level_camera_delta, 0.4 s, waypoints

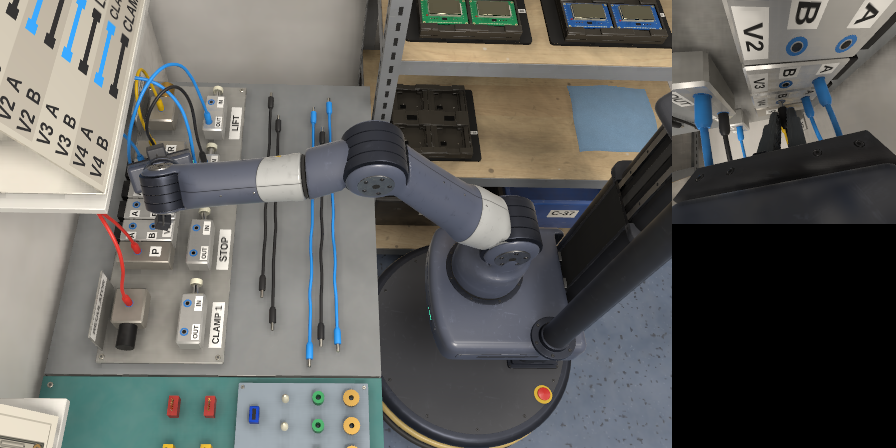R -298 999 680, -26 66 70, -94 0 -34, 11. Base. Camera 1073, 3 88 48, 100 -4 0

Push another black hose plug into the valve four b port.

R500510500499500499489 B500500500
